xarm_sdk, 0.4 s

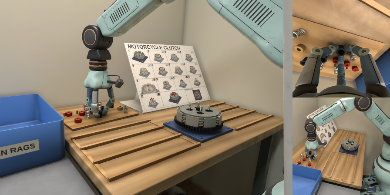R 486 291 25, 0 0 -100, 1 100 0, 17, tips 0 -17 147, 14 9 147, -14 8 147. Base. Camera -197 486 258, 85 -47 -24, -48 -88 4
arm.set_servo_cartesian([486.2, 290.5, 25.3, 179.8, -0.1, 179.4])
arm.set_gripper_position(102)
arm.move_thumb(0.0, -16.6, 146.9)
arm.move_index(13.7, 9.5, 147.0)
arm.move_middle(-14.2, 7.9, 146.6)
base.move(0.0, 0.0, 0.0)

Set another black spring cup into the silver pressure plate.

arm.set_servo_cartesian([475.6, 280.0, 38.7, 180.0, -0.5, 179.4])
arm.set_gripper_position(12)
arm.move_thumb(0.0, -12.0, 145.2)
arm.move_index(8.7, 4.5, 145.0)
arm.move_middle(-10.8, 6.2, 145.1)
base.move(-0.1, 0.0, 0.0)
